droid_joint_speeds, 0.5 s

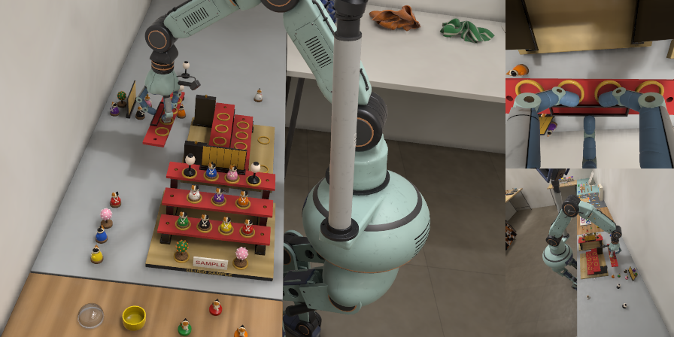R joints -15 24 95 -4 50 -70, 481 130 856, 0 0 -100, 6 100 0, 32, tips 0 -25 132, 21 11 132, -21 12 132. Torso joints 171. Base. Camera -382 1190 1808, 36 -69 -63, -83 -54 11

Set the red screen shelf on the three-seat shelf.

[0.13, -0.44, 0.51, 0.04, -0.07, -0.23, 0.88, 0.000, 0.000, 0.000, 0.000, 0.000, 0.000, 0.000, 0.000, 0.000, 0.000, 0.000, 0.000, 0.000]
